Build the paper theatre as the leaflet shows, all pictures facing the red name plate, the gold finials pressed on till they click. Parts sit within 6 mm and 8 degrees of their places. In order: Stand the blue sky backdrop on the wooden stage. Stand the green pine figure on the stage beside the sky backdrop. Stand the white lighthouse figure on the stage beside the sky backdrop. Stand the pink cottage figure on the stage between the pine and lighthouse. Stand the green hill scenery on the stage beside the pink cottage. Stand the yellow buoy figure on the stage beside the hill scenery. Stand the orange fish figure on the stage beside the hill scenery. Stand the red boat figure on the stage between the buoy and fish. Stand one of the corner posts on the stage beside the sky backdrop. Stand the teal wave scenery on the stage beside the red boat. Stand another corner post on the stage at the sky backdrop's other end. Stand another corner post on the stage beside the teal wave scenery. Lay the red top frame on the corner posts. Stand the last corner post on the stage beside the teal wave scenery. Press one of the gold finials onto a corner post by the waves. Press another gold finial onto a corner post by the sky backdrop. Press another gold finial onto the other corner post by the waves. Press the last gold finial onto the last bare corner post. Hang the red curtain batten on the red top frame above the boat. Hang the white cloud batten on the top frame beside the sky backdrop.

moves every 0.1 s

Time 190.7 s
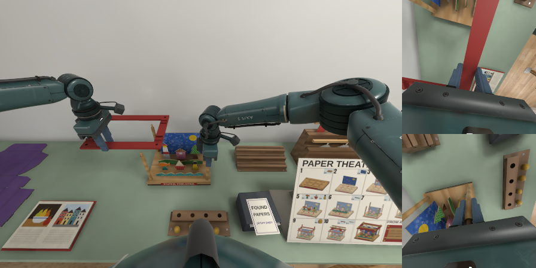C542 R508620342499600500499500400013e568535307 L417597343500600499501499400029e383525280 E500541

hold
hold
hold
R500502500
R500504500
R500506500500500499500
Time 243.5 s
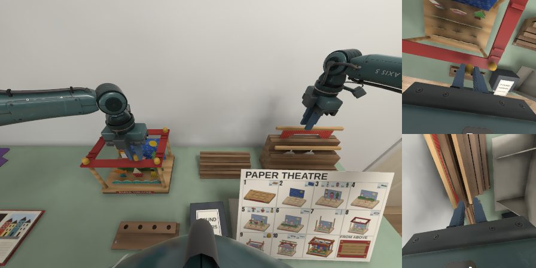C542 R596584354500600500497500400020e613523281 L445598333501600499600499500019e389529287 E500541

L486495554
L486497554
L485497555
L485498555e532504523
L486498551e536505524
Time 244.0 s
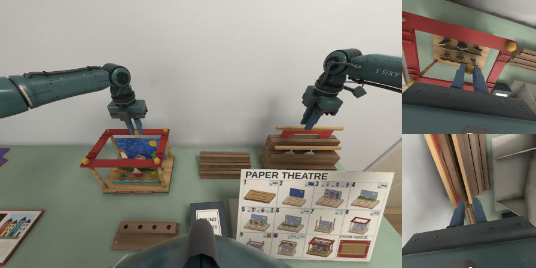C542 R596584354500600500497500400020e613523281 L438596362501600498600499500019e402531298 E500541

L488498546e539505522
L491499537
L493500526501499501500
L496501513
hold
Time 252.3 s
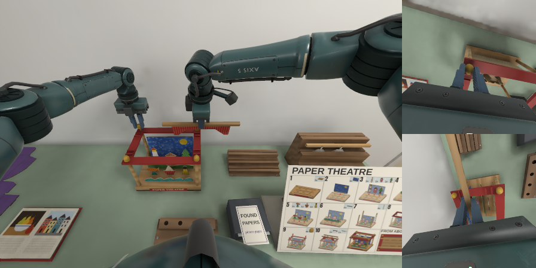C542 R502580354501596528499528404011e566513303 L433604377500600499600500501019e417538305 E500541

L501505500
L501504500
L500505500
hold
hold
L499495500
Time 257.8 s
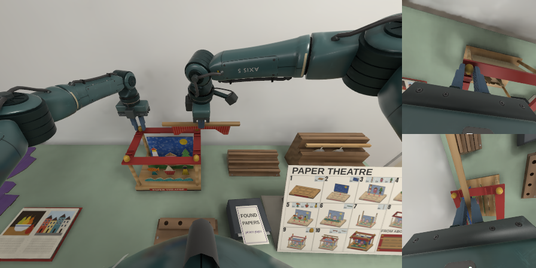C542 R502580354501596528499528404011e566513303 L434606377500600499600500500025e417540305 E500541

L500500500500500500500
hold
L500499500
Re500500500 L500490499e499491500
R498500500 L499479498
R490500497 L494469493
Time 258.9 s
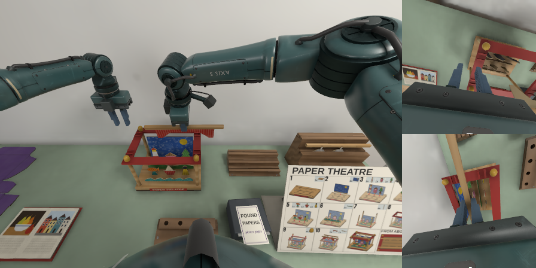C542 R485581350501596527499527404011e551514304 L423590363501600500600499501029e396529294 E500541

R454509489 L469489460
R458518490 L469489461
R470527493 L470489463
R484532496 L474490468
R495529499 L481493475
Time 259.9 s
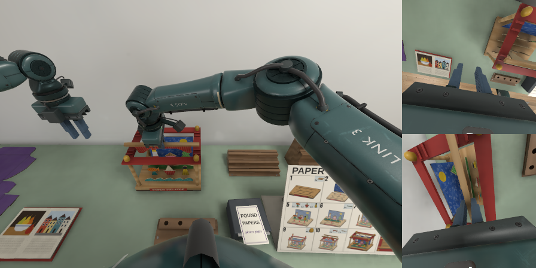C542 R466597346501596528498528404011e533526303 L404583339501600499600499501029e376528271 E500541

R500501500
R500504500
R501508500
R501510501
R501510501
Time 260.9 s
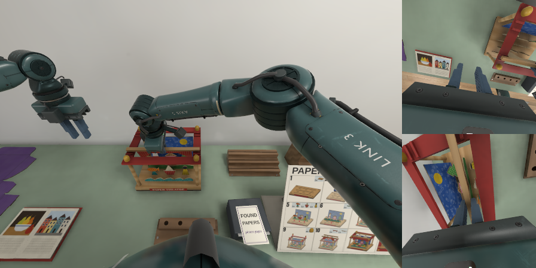C542 R467603345501596528498528404011e533529303 L404583339501600499600499501029e376528271 E500541

R500503497
R500503497
R500503498
R500502498
R500502498
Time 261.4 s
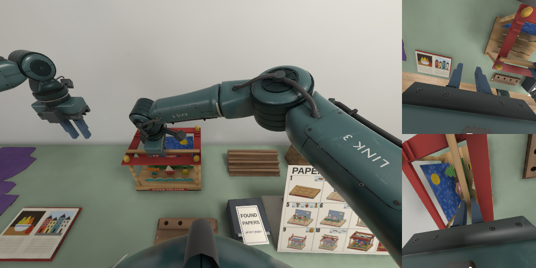C542 R466604344501596527498527404011e533529303 L404583339501600499600499501029e376528271 E500541

R500502499496500500500
R500501501492500500500
R500501501488500500500
R500501501486500500500
R500501501486500500500
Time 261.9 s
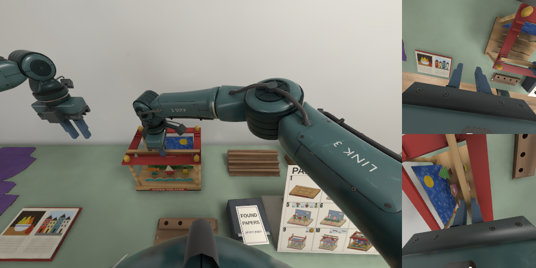C542 R467605344500600509498509400011e531534303 L404583339501600499600499501029e376528271 E500541

R499502501487500500500
R500502500492500500500
hold
hold
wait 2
R499502500500500500511
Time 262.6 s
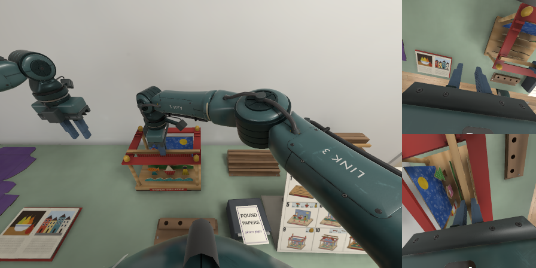C542 R467605344500600500498500400011e527538302 L404583339501600499600499501029e376528271 E500541

hold
R500501500
hold
R501493501
R500482500
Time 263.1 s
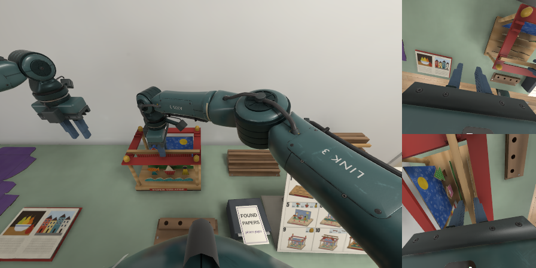C542 R467605344500600500498500400022e527537302 L404583339501600499600499501029e376528271 E500541

R510474501
R527473501500500500497
R544479503
R553487503
R556494503e556485506
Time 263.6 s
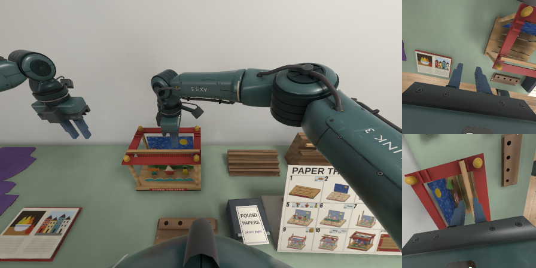C542 R482594345500600500499500400019e545528306 L404583339501600499600499501029e376528271 E500541

R557497503e554487502
R558499503
R558500504
R558501504
R558502503
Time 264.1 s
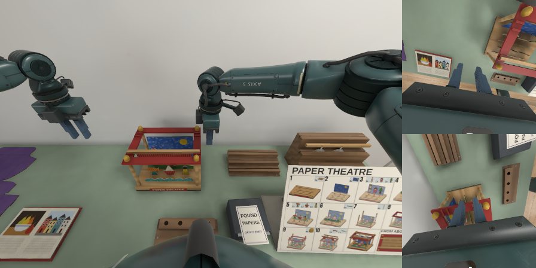C542 R512593347500600500499500400019e573524305 L404583339501600499600499501029e376528271 E500541

R558502503
R557502503
R557501503
R557502503e536498482
R557502504500501500500
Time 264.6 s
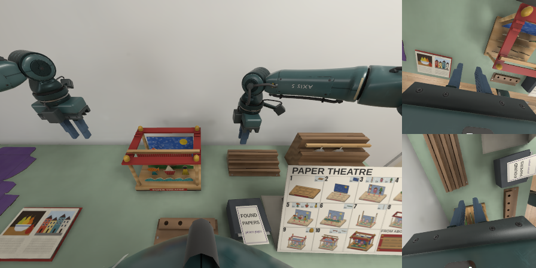C542 R542594348500600500499500400019e595524296 L404583339501600499600499501029e376528271 E500541

R557502503
R557501503
R558501504
R557502504
R557502503
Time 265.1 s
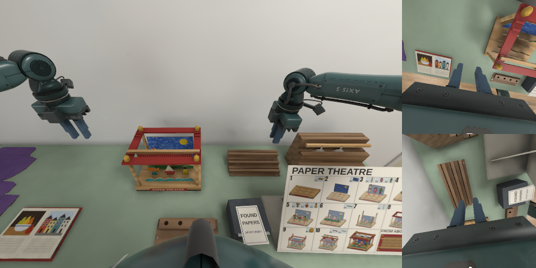C542 R572595349500600500498500400019e610526285 L404583339501600499600499501029e376528271 E500541

R555501503
R552501503
R544502503e509500490
R533501502e506500493
R519500501
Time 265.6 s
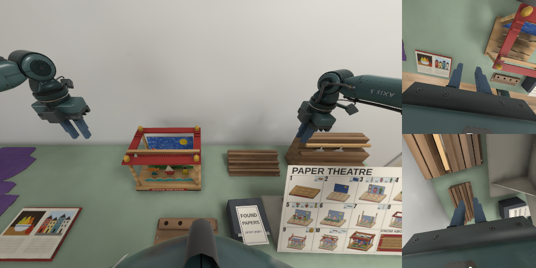C542 R596595350500600500498500400019e617528278 L404583339501600499600499501029e376528271 E500541

R508500500
hold
hold
hold
B500498500
B500492500
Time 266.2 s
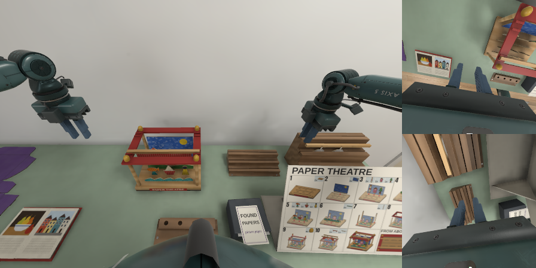C542 R598595350500600500498500400019e617528278 L404583339501600499600499501029e376528271 E500541

B500484500
B500477500
B500471500
B500468500
B500467500
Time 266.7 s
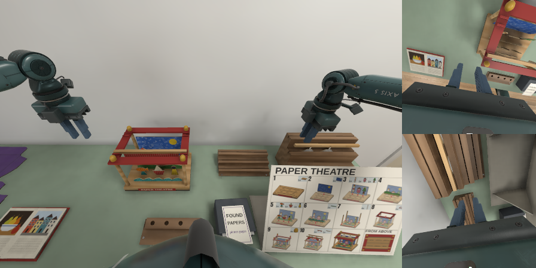C542 R598595350500600500498500400019e615528278 L404583339501600499600499501029e374528271 E500541

B500469500
B500473500
B500479500
B500486500
hold
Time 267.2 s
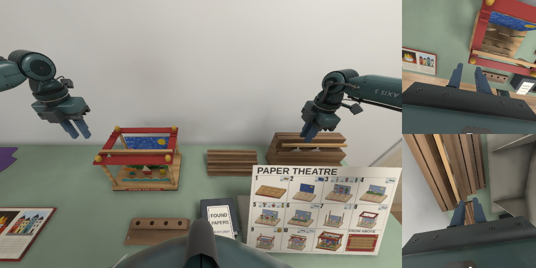C542 R598595350500600500498500400019e616528278 L404582339501600499600499501029e375528271 E500541

hold
hold
hold
hold
hold
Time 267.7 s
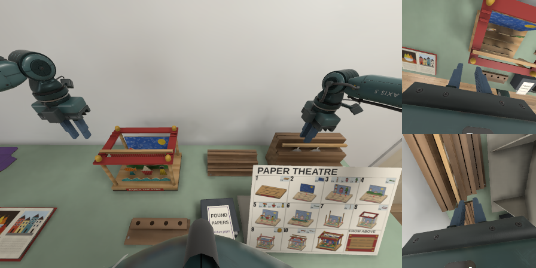C542 R598595350500600500498500400019e617528278 L404583339501600499600499501029e376528271 E500541

hold
R501501499
R509507497
R518513494
R521515493
R518512494
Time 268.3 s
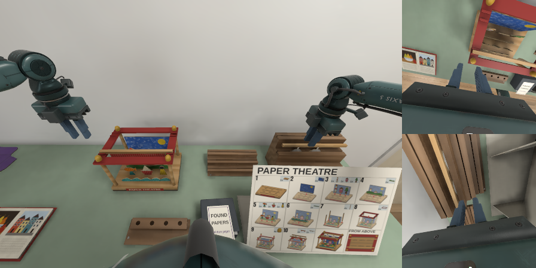C542 R604600348500600500498500400019e619530275 L404583339501600499600499501029e376528271 E500541

R511507497
hold
hold
hold
R508505507
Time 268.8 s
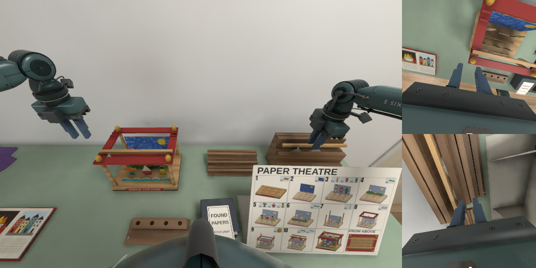C542 R607601347500600500498500400019e620531274 L404583339501600499600499501029e376528271 E500541

R518510516
R528515524499501500500
R532517527
R528519523
R520519517
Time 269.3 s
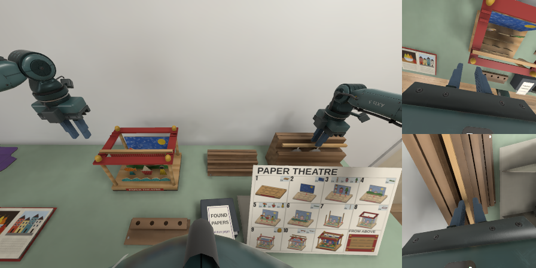C542 R620610358499600499497499400019e612537284 L404583339501600499600499501029e376528271 E500541

R511518509
R504516503
R500510501
R500504500
hold
R500500500500500500481
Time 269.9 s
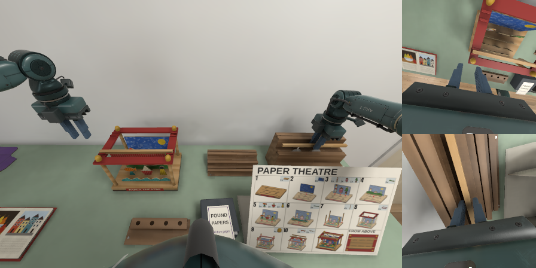C542 R622615359500600499497499400019e608542288 L404583339501600499600499501029e376528271 E500541

hold
hold
hold
hold
hold
R500488500
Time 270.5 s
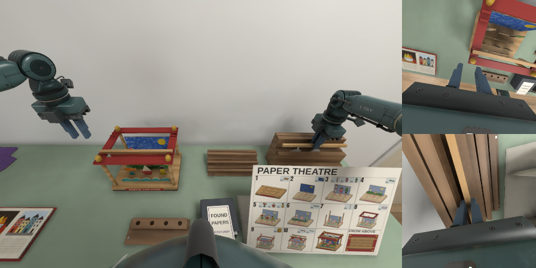C542 R622615359500600499497499400011e608542288 L404583339501600499600499501029e376528271 E500541

R499475500
R490464500
R477464500498500500500
R462471500497500500500
R451481501496500500500e491486507
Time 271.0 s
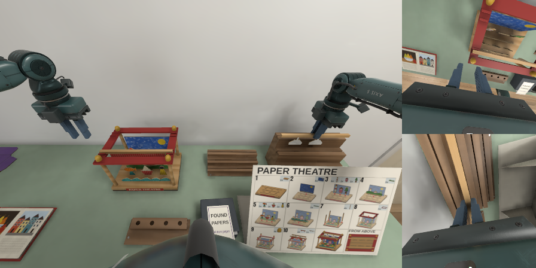C542 R614600360500600498497498400011e610534287 L404583339501600499600499501029e376528271 E500541

R445487501495499500500e485487511
R444488501495499500500
R445488500495500500500
R445487500496500500500
R445488501496500501500
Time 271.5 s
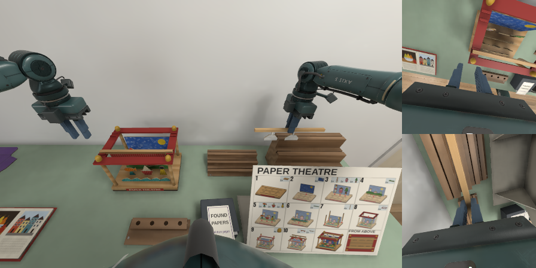C542 R585594360500599490498490401011e601529293 L404583339501600499600499501029e376528271 E500541

R445488501496500501500
R445488501495500500500
R446487501496499500500
R449488501496499500500
R454489500496500500500
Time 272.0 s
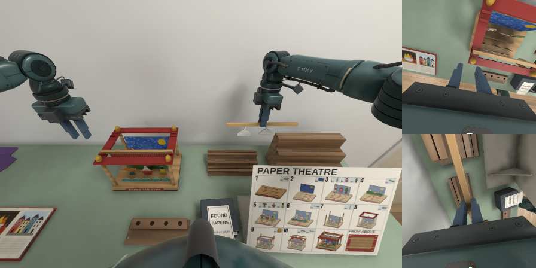C542 R557587361500598482499482402011e585527302 L404583339501600499600499501029e376528271 E500541

R463492500
R475495500498500501500
R488497500499500501500
R496499500
hold
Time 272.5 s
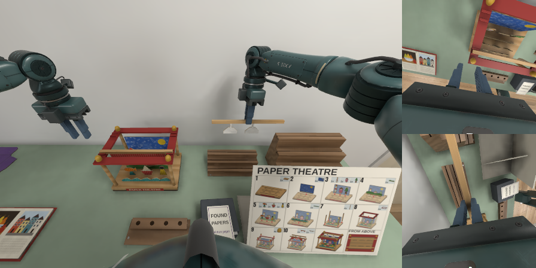C542 R545585361499598479499479402011e576527304 L404583339501600499600499501029e376528271 E500541

hold
B500501500
B500504500
B500507500
B501511500
B501515500
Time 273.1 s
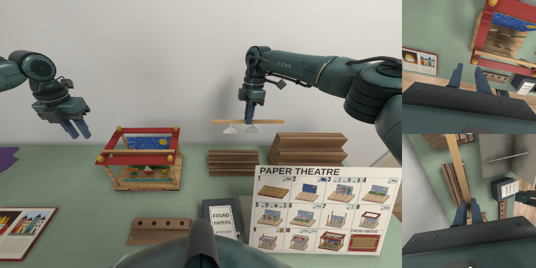C542 R545585361499598479499479402011e576527304 L404583339501600499600499501029e376528271 E500541

B501520500
B501523500
B501526500
B501528500
B501531500
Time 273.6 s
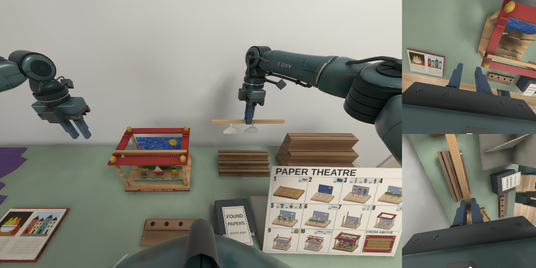C542 R545585361499598479499479402011e576527304 L404583339501600499600499501029e376528271 E500541

B501534501
B501536501
B502538500
B502539500
B502540500
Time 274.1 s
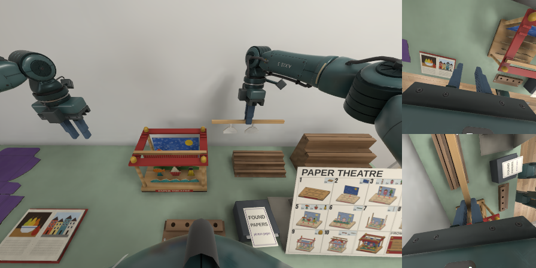C542 R545585361499598479499479402011e576527304 L404583339501600499600499501029e376528271 E500541

B502540501
B502541500
B501540500
B501540500
B502538501
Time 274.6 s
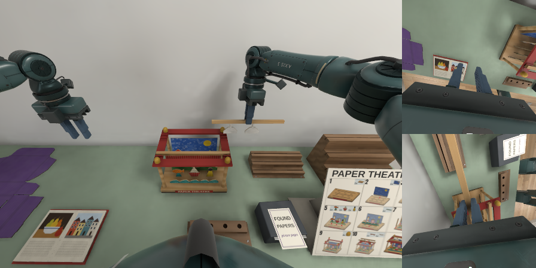C542 R546585361499598479499479402011e576527304 L404583339501600499600499501029e376528271 E500541

B502537500
B501535500
B501533500
B501531501
B501528500
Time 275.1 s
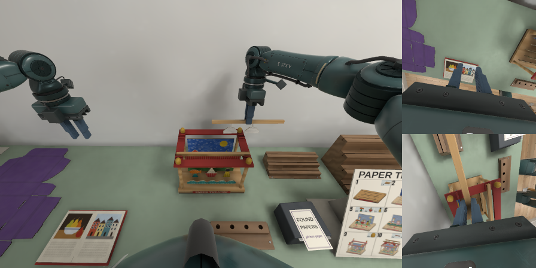C542 R546584361499598479499479402011e576527304 L404583339501600499600499501029e376528271 E500541

B501525500
B501521500
B501518500
B501514500
B501510500
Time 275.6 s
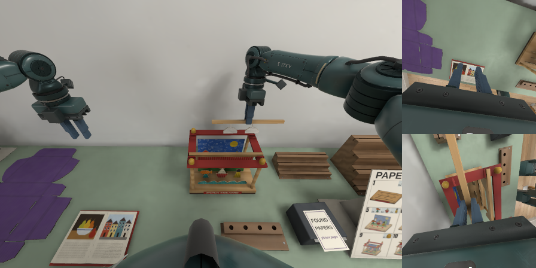C542 R546585361499598479499479402011e576527304 L404583339501600499600499501029e376528271 E500541

B500506500
hold
hold
hold
hold
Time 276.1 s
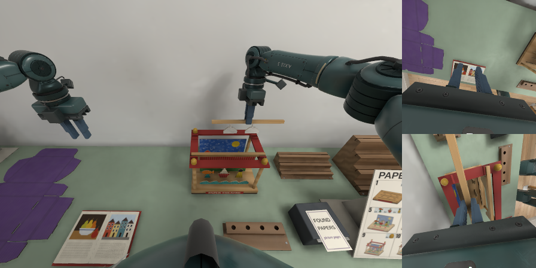C542 R545585361499598479499479402011e576527304 L404583339501600499600499501029e376528271 E500541

hold
R498500500
R490500501
R479502502
R467505502
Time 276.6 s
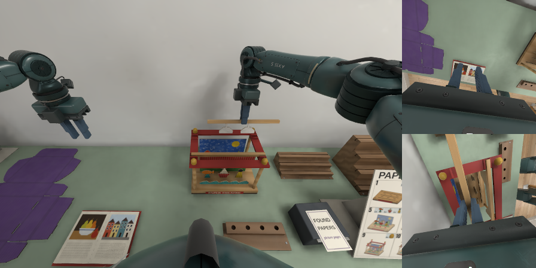C542 R540585362499598479499479402011e573527305 L404583339501600499600499501029e376528271 E500541

R461509503
R465518503
R475525502
R487526501
R495520501501500500500
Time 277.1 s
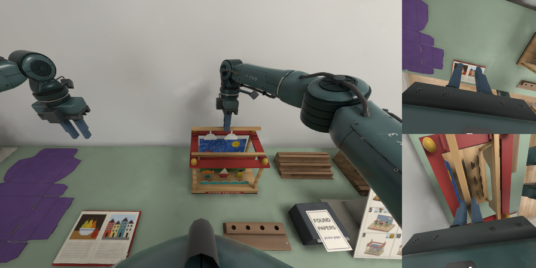C542 R527595363499598479498479402011e560534307 L404583339501600499600499501029e376528271 E500541

R499511501
hold
hold
hold
R500504500
R500508499
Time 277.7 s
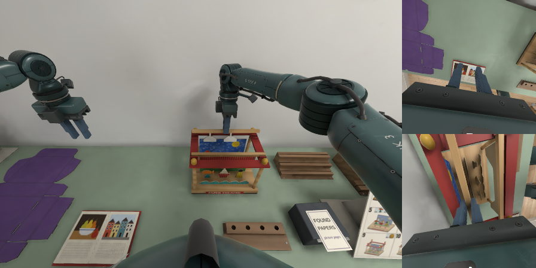C542 R527598363499598479498479402011e560535308 L404583339501600499600499501029e376528271 E500541

R500510499
R501509499
R500508500
R500507500
R499505501
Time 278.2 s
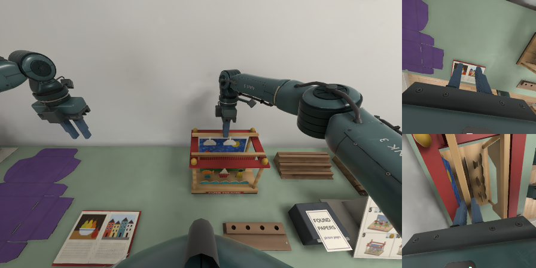C542 R527603363499598479499479402011e560538308 L404583339501600499600499501029e376528271 E500541

R500503502
R500503503
R500503503
R500503503
R500503503
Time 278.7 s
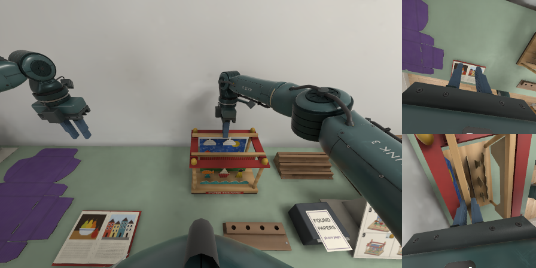C542 R527604364499598479498479402011e557539308 L404583339501600499600499501029e376528271 E500541

R500503502
R500502502
R500501502503500500500
R500501500506500500500
R500500499509500500500
